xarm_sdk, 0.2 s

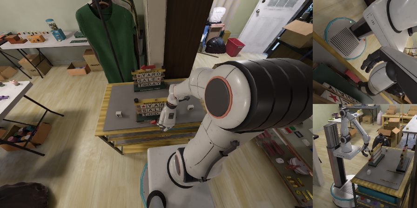R 374 63 104, 39 33 -86, -92 3 -40, 43, tips 21 35 177, 34 99 178, 9 99 178, -14 57 94, -30 55 84. Base. Head -6 53. Camera 14 149 798, 60 -6 -80, -11 -99 0
arm.set_servo_cartesian([373.7, 63.4, 104.0, -155.2, 18.4, -83.8])
arm.set_gripper_position(268)
arm.move_thumb(20.8, 34.6, 176.9)
arm.move_index(33.9, 98.7, 178.0)
arm.move_middle(8.9, 99.2, 178.3)
arm.move_ring(-13.8, 57.0, 93.6)
arm.move_little(-30.4, 55.3, 84.3)
base.move(0.0, 0.0, 0.0)
head.move(-6.2, 53.0)

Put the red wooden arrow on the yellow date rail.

arm.set_servo_cartesian([379.3, 67.3, 88.7, -154.7, 18.3, -83.2])
arm.set_gripper_position(266)
arm.move_thumb(21.0, 34.6, 176.9)
arm.move_ring(-13.8, 57.4, 93.5)
arm.move_little(-30.1, 55.4, 84.3)
